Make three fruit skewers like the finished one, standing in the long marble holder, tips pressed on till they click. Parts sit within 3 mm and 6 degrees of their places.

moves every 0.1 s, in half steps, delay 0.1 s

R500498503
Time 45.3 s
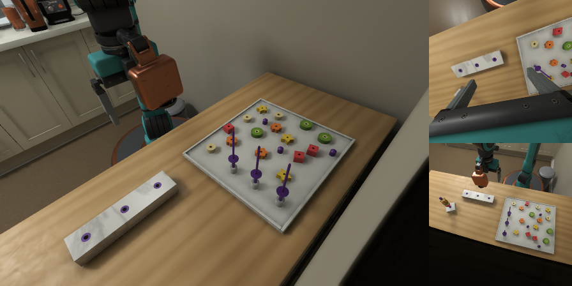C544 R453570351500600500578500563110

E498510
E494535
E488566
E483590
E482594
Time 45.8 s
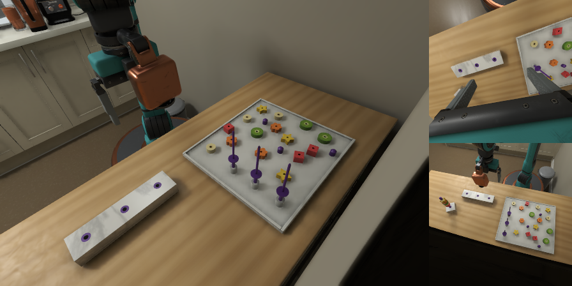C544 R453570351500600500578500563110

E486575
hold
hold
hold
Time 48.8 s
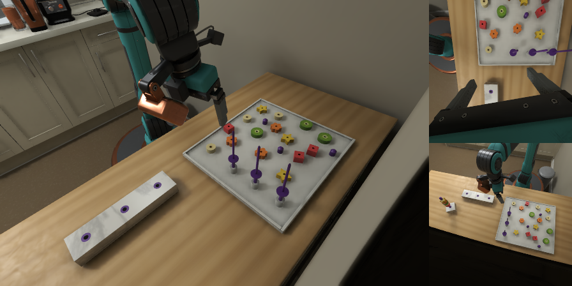C544 R485579356514597519580500440110

R536510508505546494500
R536512509506546492500
R538512507506546492500
R540512509507546493500
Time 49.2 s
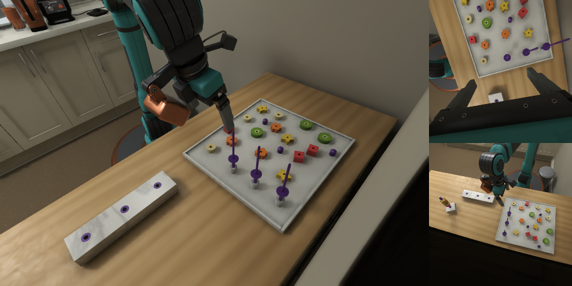C544 R491581357523596517561500421110

R544516509505546494500
R545518509504546493500
R545522510501538494500
R542522510501528494500
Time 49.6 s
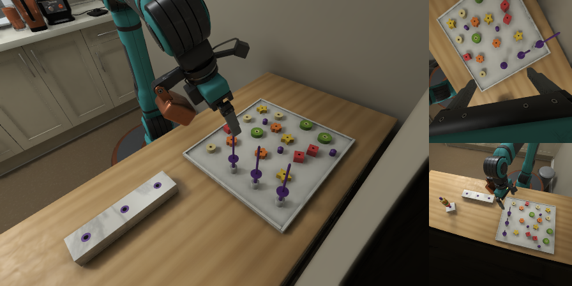C544 R498584358530594513539501408110

R532522507
R519516505
hold
hold
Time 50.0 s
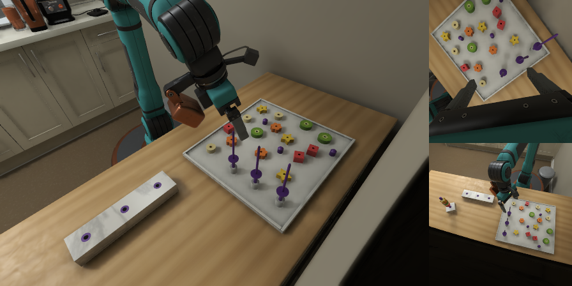C544 R502588359532594511533500406110

hold
R499498502
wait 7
R499496504
hold
hold
R499512502500502500460
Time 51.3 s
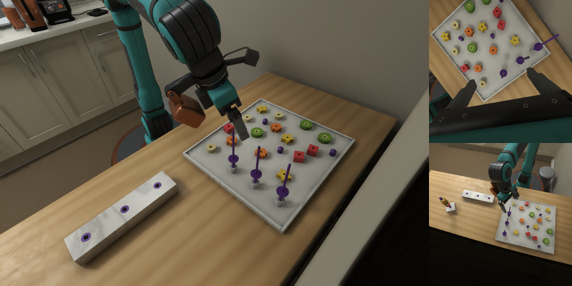C544 R502587359532594511533500406110

R499532502500502500460
R499558502500502500460
R499578502500500500460
R499592502500500500460
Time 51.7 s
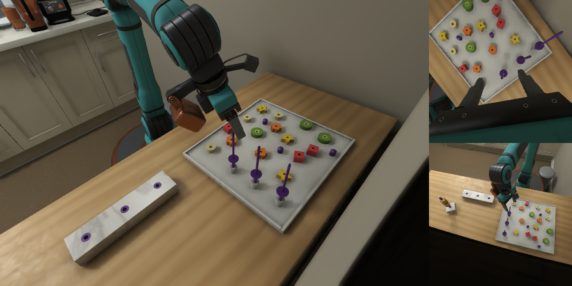C544 R503594360532594511532500405056

R499598502
R499588502
R499572502
R499550502
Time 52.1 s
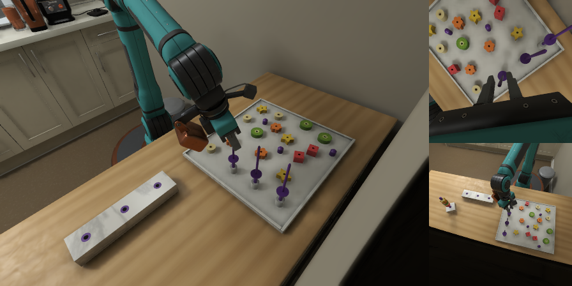C544 R503609359533594511532500405026

R499532502
hold
R499506502
hold
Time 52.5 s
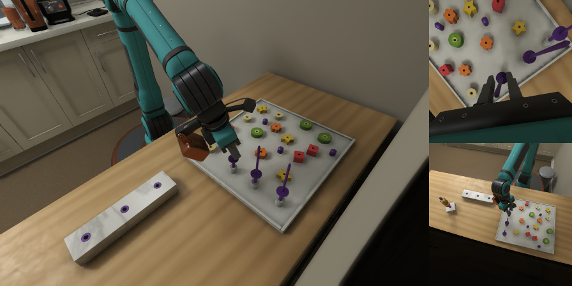C544 R503615359532594511532500405026

R497498501500500500474
hold
hold
R499498502
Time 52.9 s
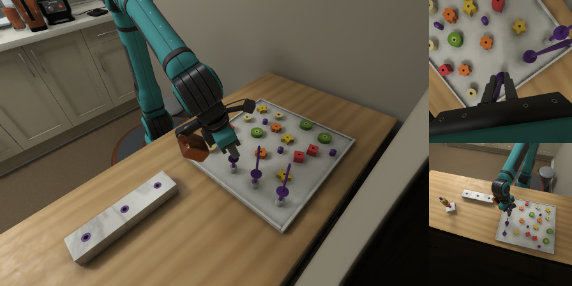C544 R503615359533594511532500405005

hold
hold
R499482502
R499468502
R499452502
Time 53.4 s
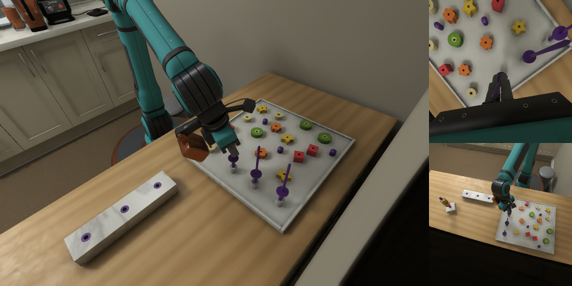C544 R503613359533594511532500405005

R497446501500502500500
R485450495500506500500
R468460487500510500500
R442472472500518500500
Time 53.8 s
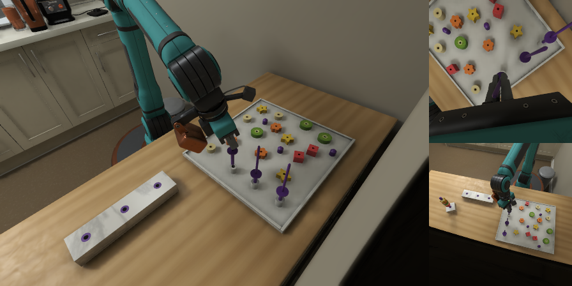C544 R501606359533594510530500405005

R421480458500524500500
R398486448500532500500
R386490443500538502500
R381494442500544502500
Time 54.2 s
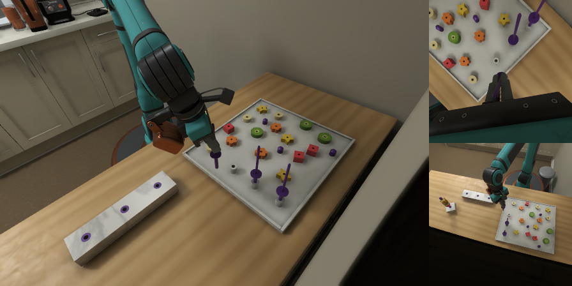C544 R486603351534594505514501401005

R381496441498546502500
R384500441498548502500
R387500443498548502500
R388502442500548502500
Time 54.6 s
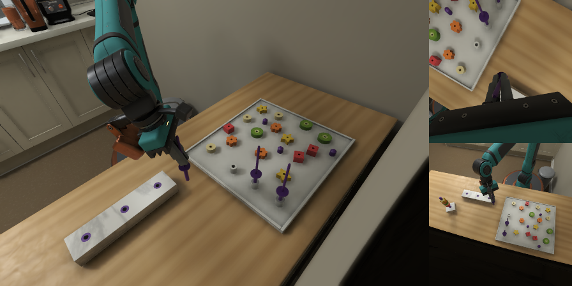C544 R467603341534594496487500401005

R388500444500548502500
R387502443500548500500
R384500440498548501500
R382502439498546501500
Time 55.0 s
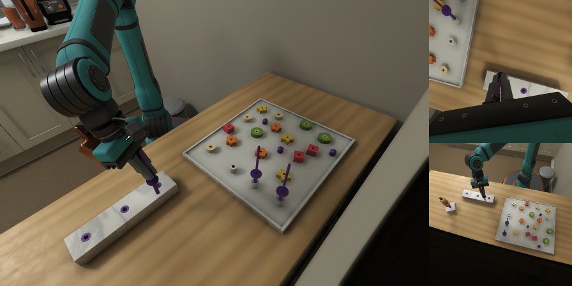C544 R448603331532594487461501408005

R378502439499544503500
R385502441499540503500
R394500446499534503500
R414500457498524501500
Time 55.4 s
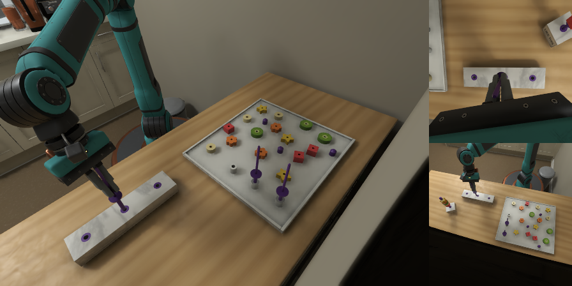C544 R429604321528594480441501419005

R434500467498514501500
R454498478
R471498487
R485498494500502500500
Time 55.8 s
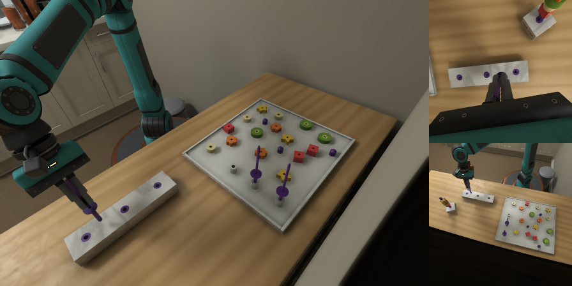C544 R420604316526594478436500423005

R494498499
hold
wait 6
R492498491
R483498480
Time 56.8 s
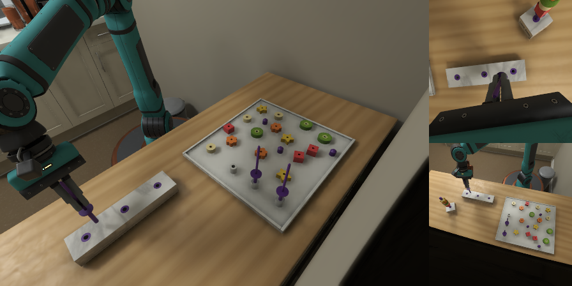C544 R419604315526594478436500424005

R474500467
R471502462
R477508470
R485514482
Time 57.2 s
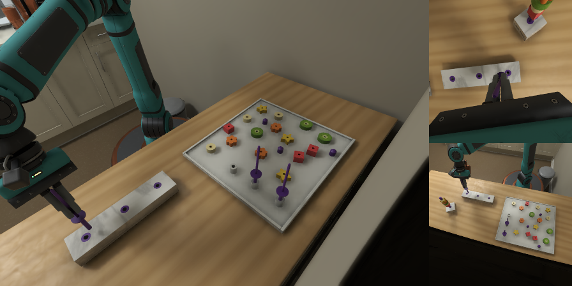C544 R415605310526594478436500424005

R494518492
R497522500
R498528501
R500534503
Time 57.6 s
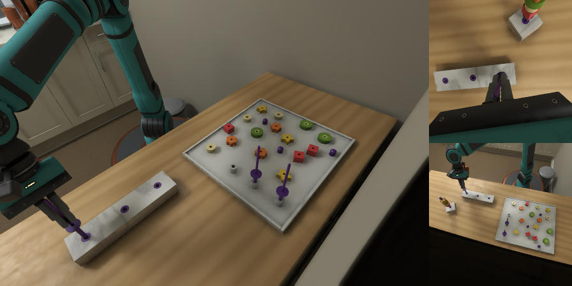C544 R413608308526594478436500424005

R500532503
R501528502
hold
hold
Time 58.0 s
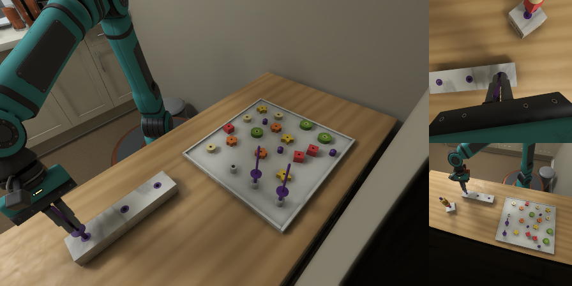C544 R413614308526594478435500424005

R500500503
hold
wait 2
R500498503500500500521
hold
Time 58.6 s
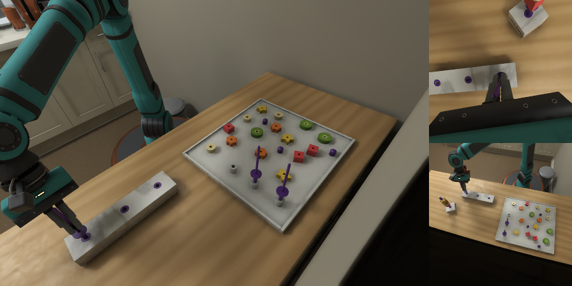C544 R413615308526594478436500424005

hold
hold
hold
hold
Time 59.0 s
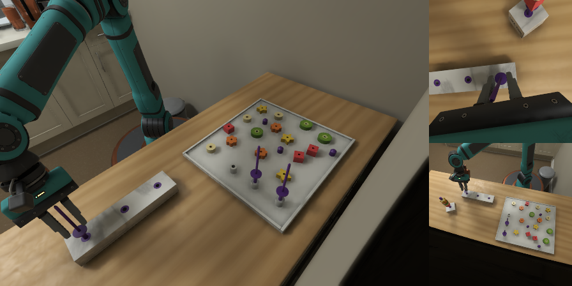C544 R413615308526594478436500424026

hold
hold
hold
hold
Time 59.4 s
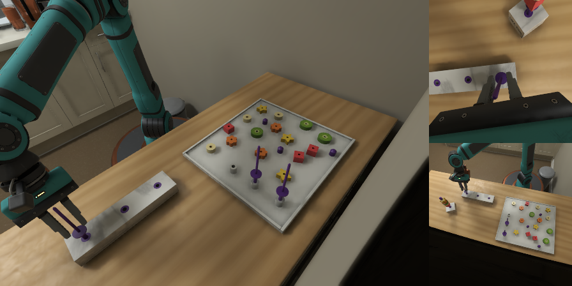C544 R413615308526594478436500424026

hold
R498480504
R497462505
R496432508
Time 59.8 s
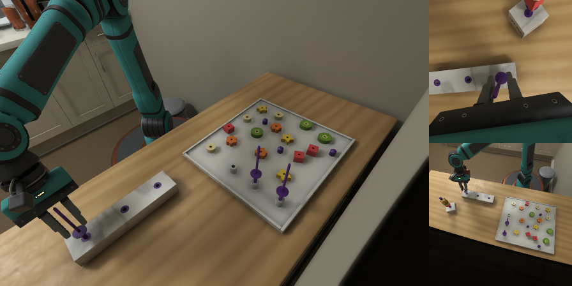C544 R413614308526594478435500424026

R495410510
R491386511
R491374511500498500500
R502378514
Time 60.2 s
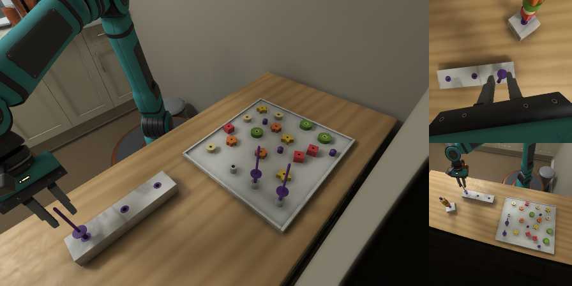C544 R412599309526594478435500424026

R518396519500496500500
R547428526500496500500
R576458533500496500500
R606482538500496500500
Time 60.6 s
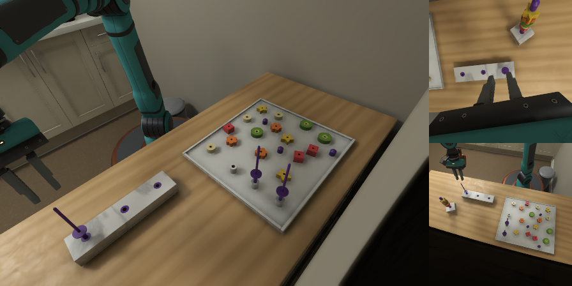C544 R416583312526594479437500422026

R625496543500494500500
R634500546500494500500
R637502548499494498500
R638502548499494498500
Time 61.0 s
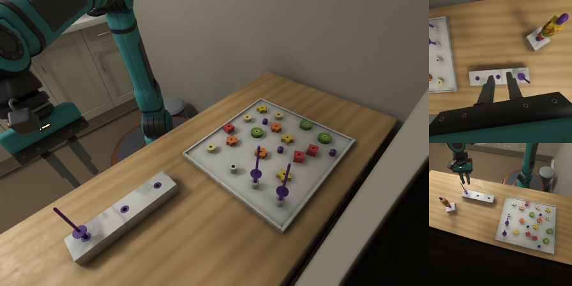C544 R436582318527594480439500421026

R639504547499492498500
R639504546
R639504547500492500500
R638502549
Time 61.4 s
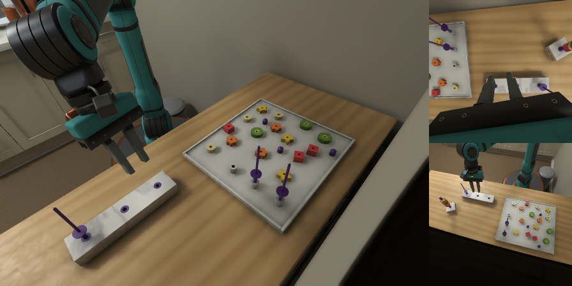C544 R459584326527594480442500419026

R639502548500492500500
R638504548501494497500
R638504547501494497500
R637506548501494497500
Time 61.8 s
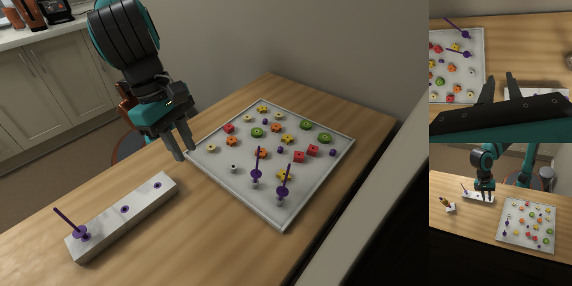C544 R482584333528594481445500417026

R638508546
R631512544499494498500
R620514540
R597516534
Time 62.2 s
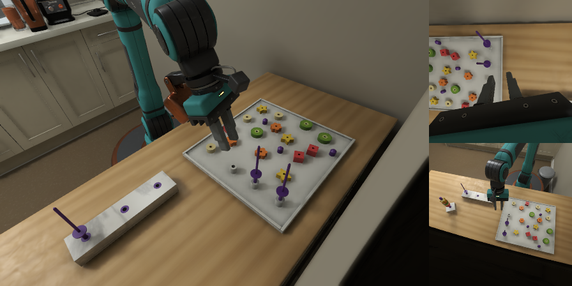C544 R504586340528594482447499415026

R573518528502498499500
R545516517
R524514509
R510508505
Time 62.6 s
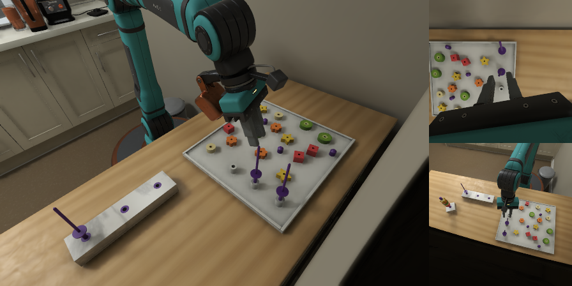C544 R516589344529594482448500415026

R504504502
hold
hold
hold
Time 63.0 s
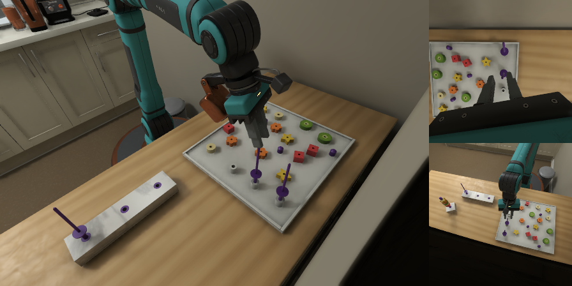C544 R517590345529594483448500414026

hold
R497512502
R497528502
R498552501
R497570499
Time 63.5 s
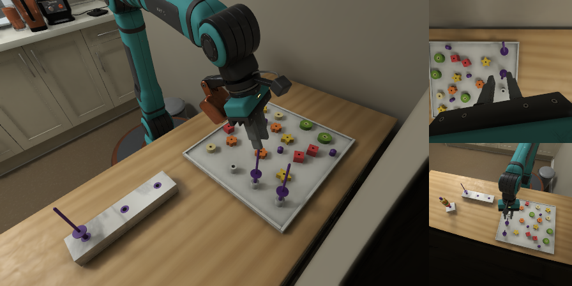C544 R517593345529594483448500414026

R498584501
R498588501
R499578503
R499562503
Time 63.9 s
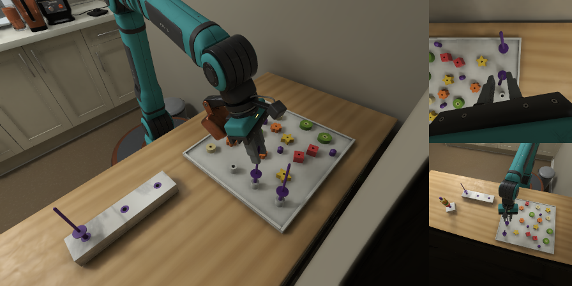C544 R517607344529594483448500414026

R498542504
R498526501
hold
hold
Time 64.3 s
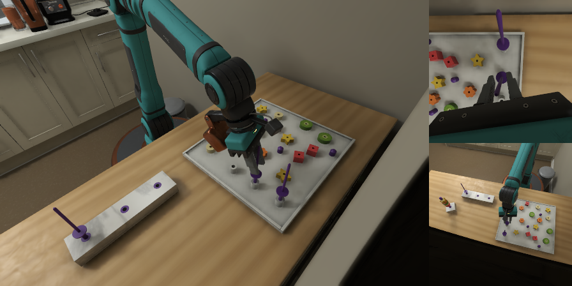C544 R517615344529594483448500414026

hold
R498498501499500498474
hold
hold
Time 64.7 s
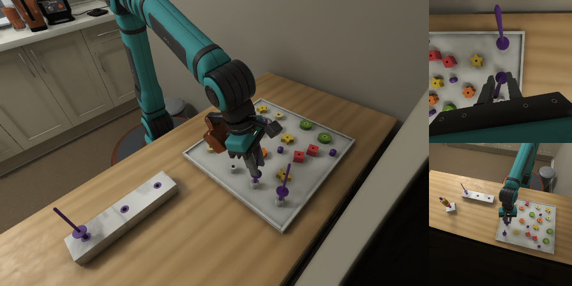C544 R517615344529594483448500414007

hold
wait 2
R499480503
R499464503
R499448503
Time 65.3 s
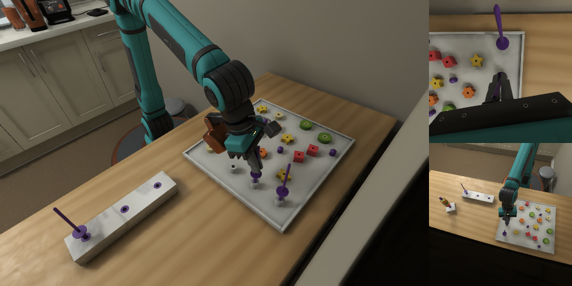C544 R517614344530594482448500414005

R497446502
R480452498
R457462495500502500500
R427472491
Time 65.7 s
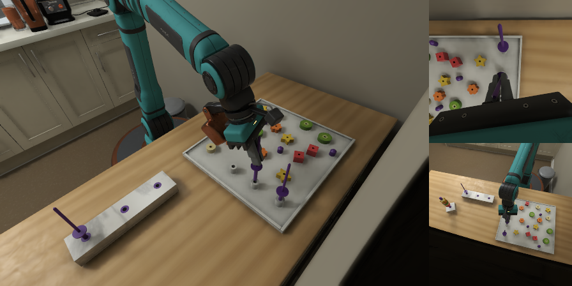C544 R515606344530594482448500414005

R398480487500506500500
R376488482498508501500
R364492481499510503500
R357496480499510503500
